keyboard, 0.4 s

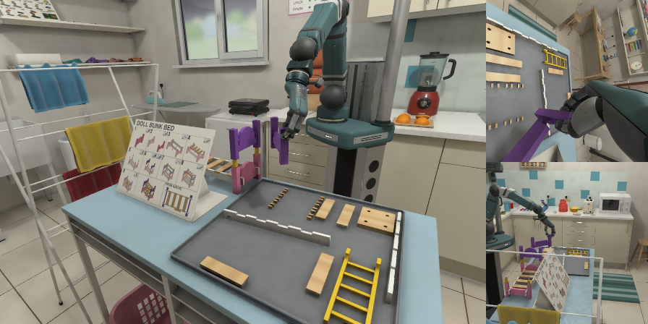R 116 196 702, -38 91 17, 5 21 -98, 15, tips 16 32 124, 21 62 125, 5 62 126. Base. Camera 462, -2 37 93, 100 4 0

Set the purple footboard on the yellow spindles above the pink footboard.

> a53 r64 w40 e7 x15
